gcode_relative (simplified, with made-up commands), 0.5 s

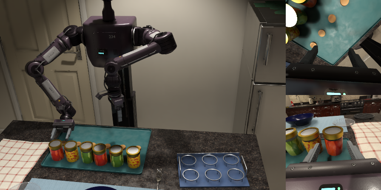R 525 -204 83, 97 9 -21, 9 -100 0, 72. L 426 99 186, 0 0 -100, -84 -55 0, 82. Base. Camera 1780 501 1101, -85 -16 -49, -16 99 -4

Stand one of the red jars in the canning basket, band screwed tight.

T1 G91 G1 X28.3 Y3.2 Z-20.3 A0.0 B0.0 C0.0 S71.1
T2 G91 G1 X0.1 Y-0.1 Z0.4
